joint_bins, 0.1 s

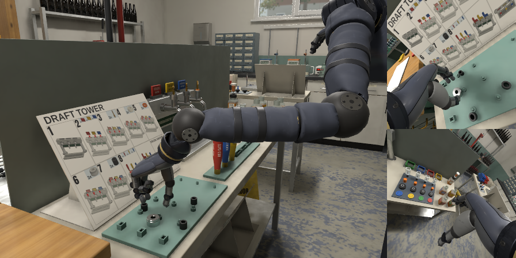R joints 110 94 -88 129 -99 77 -144, 420 -379 1227, 0 0 -100, 100 0 0, 96, tips 15 -12 123, 21 106 124, 4 106 125, -13 107 122, -28 104 102. L joints -29 40 53 76 65 -57 -31, 257 717 891, -1 -1 -100, -92 -39 1, 43, tips 16 -18 124, 24 -75 125, 6 -76 125, -10 -41 66, -21 -39 60. Torso joints 823. Base. Camera -282 1060 1233, 73 -63 -26, -65 -76 0

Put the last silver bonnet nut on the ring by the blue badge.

128 128 128 128 128 128 128 255 128 128 128 128 128 128 128 128 128 128 128 128 128 128 128 128 128 128 126 129 129 126 113 128 128 128 128 128 128 128 128 128 128 128 128 128 128 128 128 128 128 128
